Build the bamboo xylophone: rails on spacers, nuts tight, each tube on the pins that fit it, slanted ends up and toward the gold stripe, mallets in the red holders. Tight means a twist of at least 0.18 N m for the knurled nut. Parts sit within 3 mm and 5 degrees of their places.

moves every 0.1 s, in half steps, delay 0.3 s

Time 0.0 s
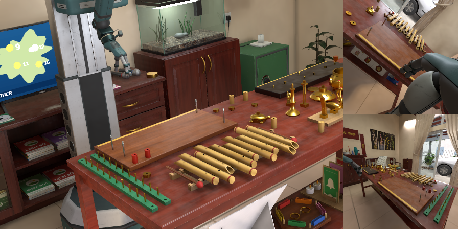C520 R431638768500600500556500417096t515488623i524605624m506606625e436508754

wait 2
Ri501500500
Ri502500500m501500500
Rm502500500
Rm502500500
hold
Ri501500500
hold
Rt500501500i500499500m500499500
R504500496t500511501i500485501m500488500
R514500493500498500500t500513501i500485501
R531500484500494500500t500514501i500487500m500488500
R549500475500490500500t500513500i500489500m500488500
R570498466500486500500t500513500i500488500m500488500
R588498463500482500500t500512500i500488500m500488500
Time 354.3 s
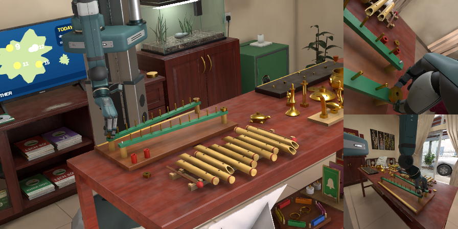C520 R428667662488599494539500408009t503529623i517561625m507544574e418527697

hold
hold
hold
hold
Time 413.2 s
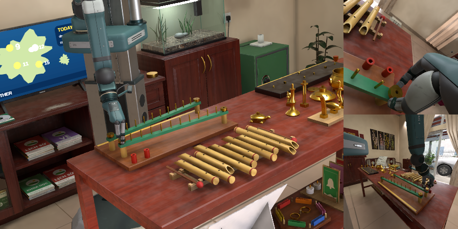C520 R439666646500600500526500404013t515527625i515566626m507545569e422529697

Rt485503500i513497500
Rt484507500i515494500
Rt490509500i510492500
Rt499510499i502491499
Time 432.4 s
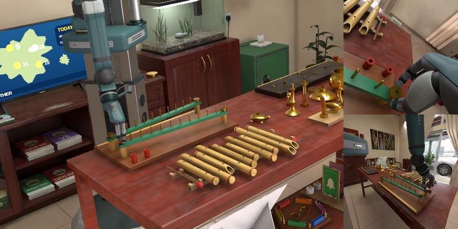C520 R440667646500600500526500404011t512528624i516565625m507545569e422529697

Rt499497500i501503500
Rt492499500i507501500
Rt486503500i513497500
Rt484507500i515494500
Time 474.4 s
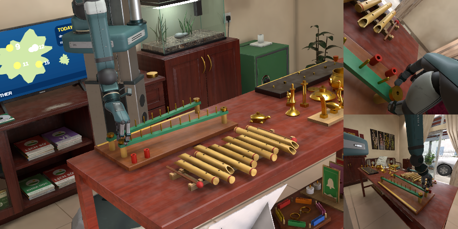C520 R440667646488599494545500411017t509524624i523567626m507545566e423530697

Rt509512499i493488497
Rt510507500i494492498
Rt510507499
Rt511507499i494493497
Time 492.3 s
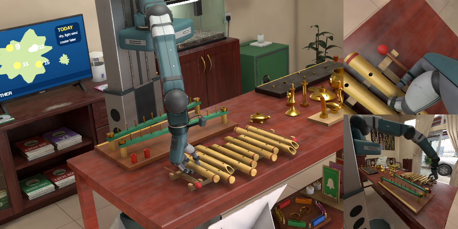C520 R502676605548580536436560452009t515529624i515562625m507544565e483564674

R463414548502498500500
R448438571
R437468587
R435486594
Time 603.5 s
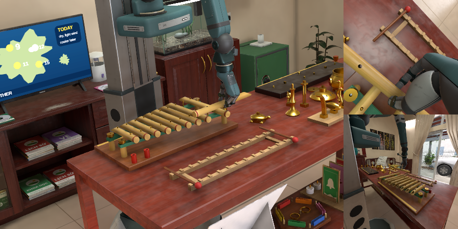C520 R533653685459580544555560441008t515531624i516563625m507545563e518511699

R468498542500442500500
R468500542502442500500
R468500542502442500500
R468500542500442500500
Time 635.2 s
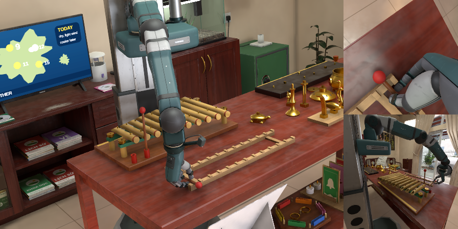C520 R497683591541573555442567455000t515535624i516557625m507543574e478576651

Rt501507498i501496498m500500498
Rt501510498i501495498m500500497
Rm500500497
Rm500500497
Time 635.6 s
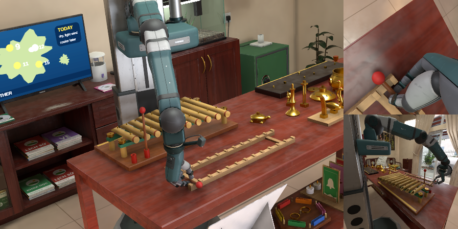C520 R497683591541573555442567455000t515535625i516555625m507543574e478576651

Rt500507498i501494498m500500497
Rm500500497
R500500500m500500497
R500490500
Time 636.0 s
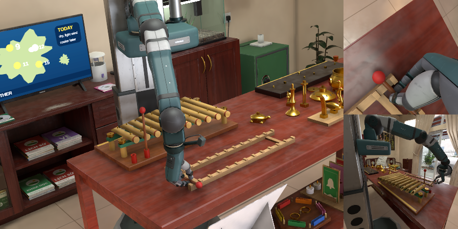C520 R497683591541573555442567455000t515537625i516555625m507543570e478576651

R500476500m500500497
R500452500
R500430500
R500406500t501506498m500501499
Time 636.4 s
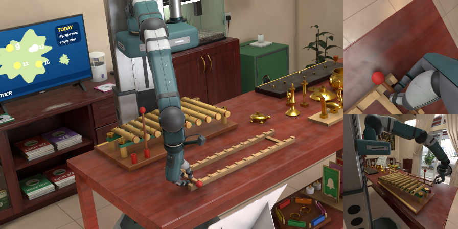C520 R497681591541573555442567455000t515537624i516555625m507544567e479573651

R500392500
R500384500
R500382500
R500382500
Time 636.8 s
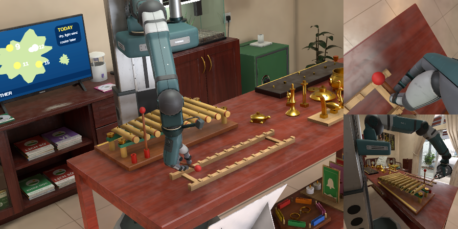C520 R497666591541573555442567454000t515537624i516555625m507544565e479560650

R498382500
R492384500502500500500
R480390497502504500500
R450408491502510500500
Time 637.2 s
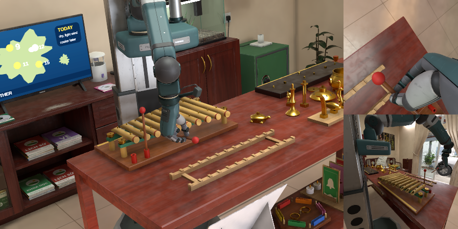C520 R497639591541573555442567454000t515537624i516555625m507545565e478537655

R423426488502514500500
R398456488502518500500
R386480490500520500500
R384496495500522500500
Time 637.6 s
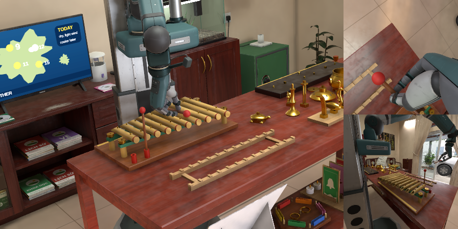C520 R488619590544573553439567458000t515537624i516555625m507545565e472526658

R384500499500522500500
R386502504500524500500
R387502508500522500500
R401500510500520500500
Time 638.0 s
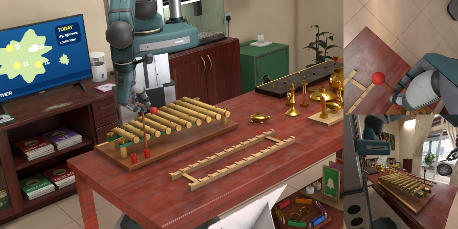C520 R464617588552573545433567468000t515537624i516555625m507545565e460525659

R419500511500516500500t502507498
R445500511500512500500
R466500506500506500500
R486500503
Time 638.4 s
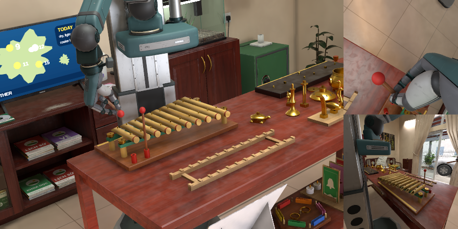C520 R445617589557573538430567478000t515537624i516555625m507545565e451525660

hold
R502500500
hold
hold
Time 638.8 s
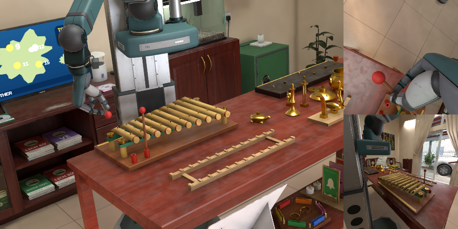C520 R439617591559572536429567480000t516537624i516555625m507545565e447525661

hold
B497500503
B489500510
R500498502500502500500 B476500521
B463499535
R502496506500500500500 B452498547
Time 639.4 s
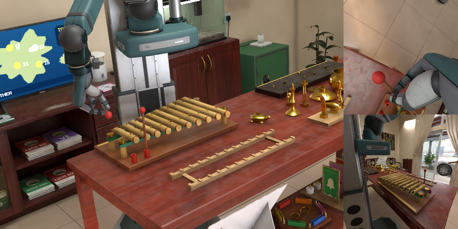C520 R439617591559572536429567480000t516537624i516555625m507545565e447525662

B443497555
B437496559
B433495561
B432495561
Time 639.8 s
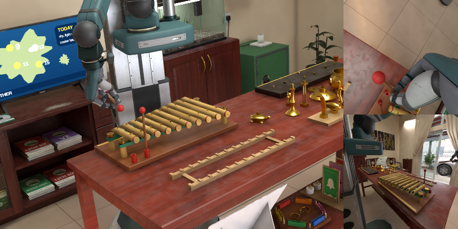C520 R450617607555572542431567473000t516537624i516555625m507545565e449525678

R500500500 B433495558
B437496554
B444496547
B453497539
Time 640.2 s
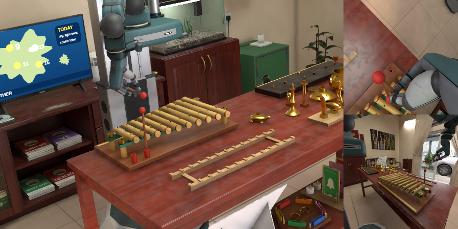C520 R461617630548572550436567463000t516537624i516555625m507545565e451525697

B463498529
R498502498 B476498517
R496500496 B489499507
hold
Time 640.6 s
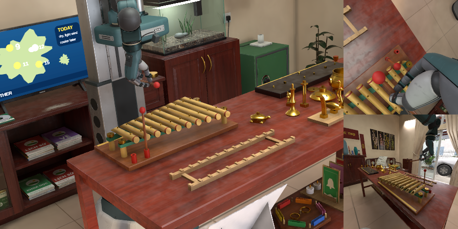C520 R469617653540572556442567454000t516537624i516555625m507545565e449525720

hold
R500502500
hold
hold
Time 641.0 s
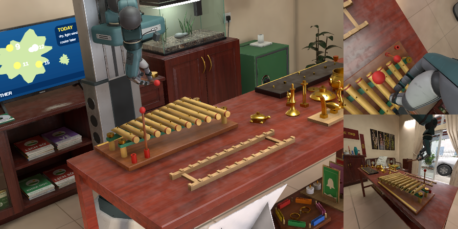C520 R468617655539572557443568454000t516537624i516555625m507545565e447525723

hold
R498500498496502500500 B500500500
R494500496490504499500
R490502491478510497500
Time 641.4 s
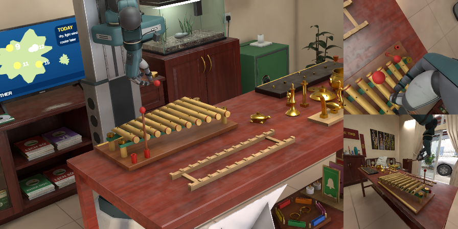C520 R468617655539572557443568454000t516537624i516555625m507545565e447525723

R487504487468514496500
R483504485458518494500
R479504483452520491500
R477506483448522491500
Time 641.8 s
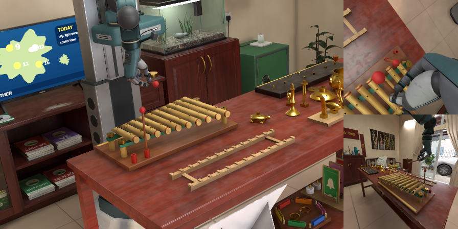C520 R467618653544578544441562448000t516537624i516555625m507545565e446519726

R477508481449524489500
R475510481449522487500
R475510481449522487500
R475512481449520485500
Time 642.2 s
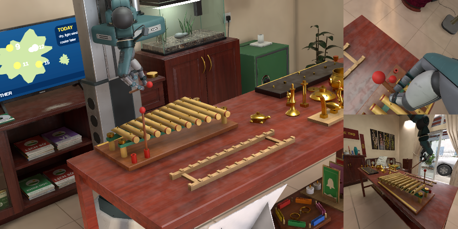C520 R463619649552584513436548440000t516537624i516555625m507545565e443510732

R473512478447520485500
R473514478447520483500
R473514478447518483500
R473514476447516481500
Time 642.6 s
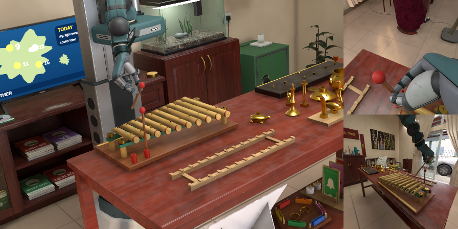C520 R458622642560574470430530435000t516537624i516555625m507545565e440507734

R473516476447514481500
R473522478445514481500
R475530481447510483500
R483548485455506487500
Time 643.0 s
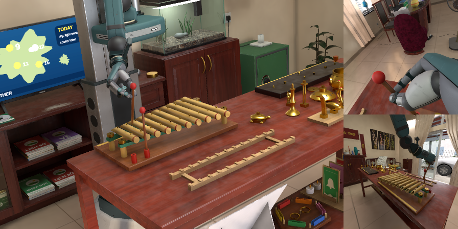C520 R453624637563549440426516435000t516537624i516555625m507545565e439517727

R490562493464504492500
R496554498478502497500
R498534500
R498514500
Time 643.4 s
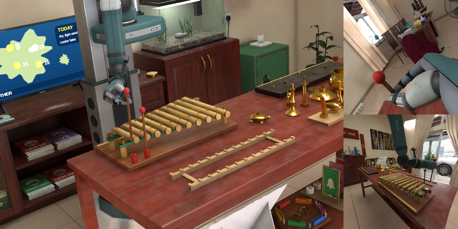C520 R450632633563522425423502436000t516537624i516555625m507545565e438538717

R498506502
hold
hold
R498510502500500498500
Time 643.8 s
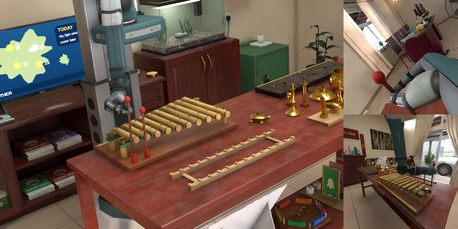C520 R450636633563519424423500436000t516537624i516555625m507545565e438544715

R496520502502502496500
R496526502502502496500
R496526502
R498516502500500498500
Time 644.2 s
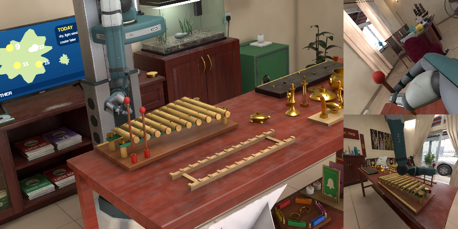C520 R449638634563518424423501436000t516537624i516555625m507545565e437546714

hold
hold
hold
hold
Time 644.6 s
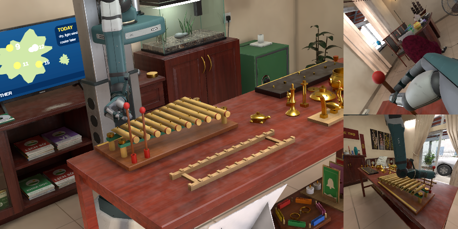C520 R449642634563518424423503437000t516537624i516555625m507545565e437549714

R500500500498500500500
R500500500496500502500
hold
R500498500498500500500
hold
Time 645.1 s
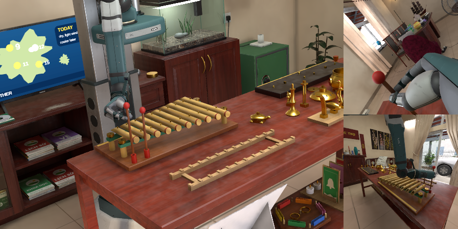C520 R449642634563517424423502437000t516537624i516555625m507545565e437550714

R500500500
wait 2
R500502500502500500500
R500502502504500500500
hold
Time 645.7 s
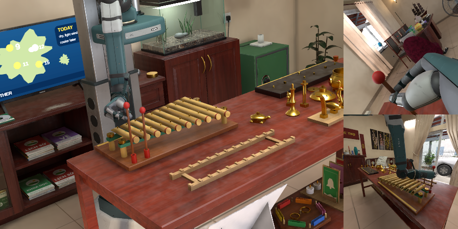C520 R449641634563516424423501437000t516537624i516555625m507545565e437550714

hold
hold
R500502498
R500504498
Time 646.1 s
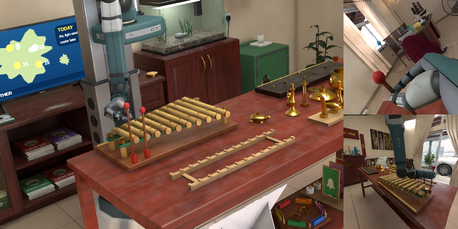C520 R449642634563518424423502437000t516537624i516555625m507545565e437549714

R500506500
R500508500
R500510500
R500512500
R500516500
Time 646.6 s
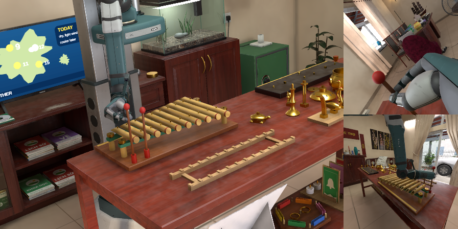C520 R449643634563518424423502437000t516537624i516555625m507545565e437550714

R500520500
R500524502
R500524502
R500518500
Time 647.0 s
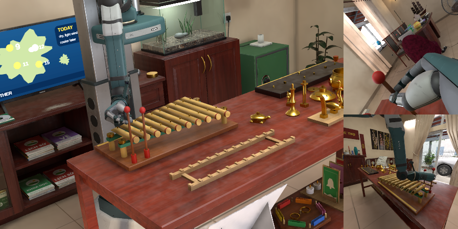C520 R449646634563518424423502437000t516537624i516555625m507545565e437554713

R500512500
R500506500
hold
hold
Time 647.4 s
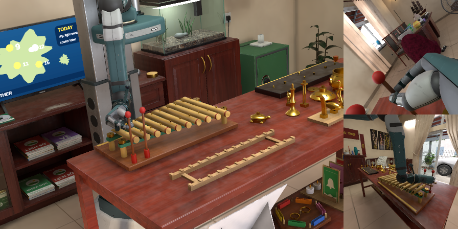C520 R449650634563518424423502437000t516537624i516555625m507545565e437557713

hold
Rt500503499i500497499
Rt499500500i500499500
Rt500498500i500502500
Rt500496500i500504500
Rt500491500i499510500m500500502
Ri499510500
Rt500495500i499507500m500498505
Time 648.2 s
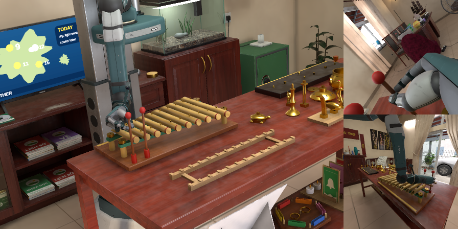C520 R449650634563518424423502437001t515535625i516556625m507545565e437558713

Rm500498505
Rm500500503
Rm500500502
Rm499500502
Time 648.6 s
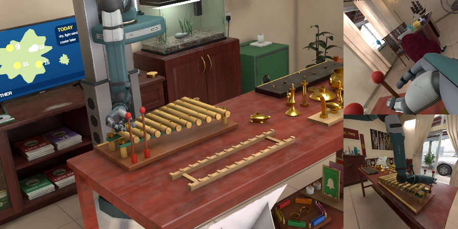C520 R449650634563518424423502437012t515527624i515567625m507543570e437558713

hold
Rm500500502
Ri500499500
Rm500501502
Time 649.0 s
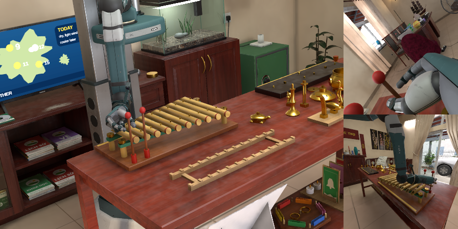C520 R449650634563518424423502437013t515527624i515567625m506543572e437558713

R498498502502500500500
R494496508506502498500
R485490517512502499500
R478482527520504501500
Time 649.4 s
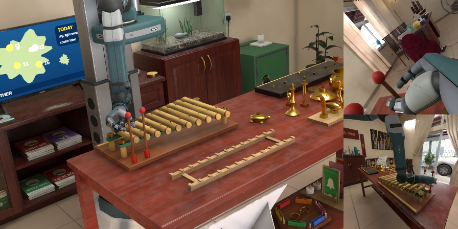C520 R449650634563518424423502437013t515527624i515566625m506543574e437558713

R476470529528504502500
R479456525536504500500
R483446519540504500500
R487440515540502500500
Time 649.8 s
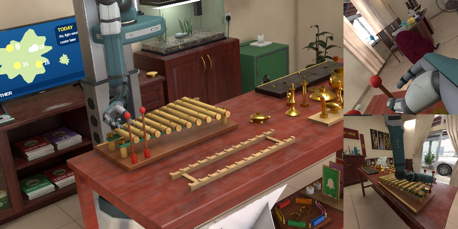C520 R445647639561528426421511440013t515527624i515566625m506544574e435546714

R489438511540502500500
R489438509542502500500
R489444509540502500500
R491450510534502500500
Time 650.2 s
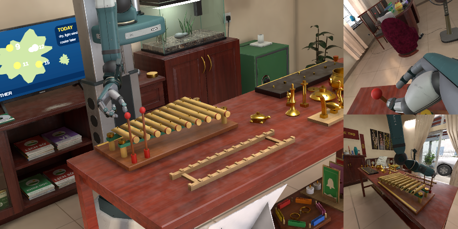C520 R441636642559547435420527447013t515527624i515566625m506544574e434523723

R494462508526502499500
R496474504518500499500
R498488502510500501500
R498494500504500500500
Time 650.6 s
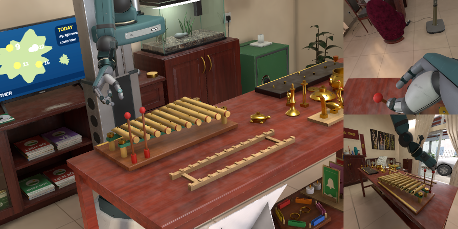C520 R440627645559561447419539456013t515527624i515566625m506544574e433509732

hold
R500500500
hold
hold
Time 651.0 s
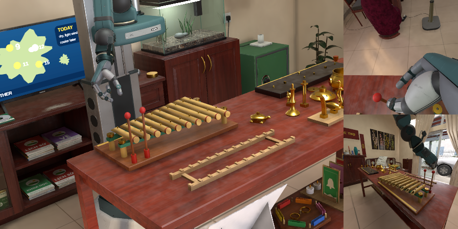C520 R439625645559564450419541458013t515527624i515566625m506544574e433508734

R500498500
R500494500
R500490500
R500490500
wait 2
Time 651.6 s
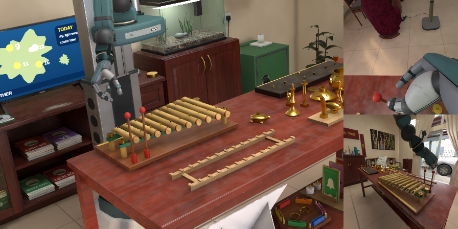C520 R439624645559564450419541458013t515527624i515566625m506544574e433507734

hold
Rt500499500i500502500m500500501
Rt499491502i500512502m499501510
Rt499477502i502525502m499509531
Rt500468499i506532499m499537546
Rt501470497i504524497m500559538
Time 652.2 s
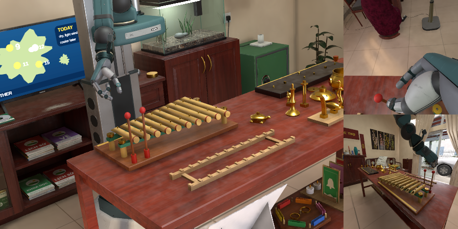C520 R439623645559564450419541458014t515526625i515568626m506543575e433507735

Ri502515497m501552519
Ri504507498m501527502
Rm501510499
hold
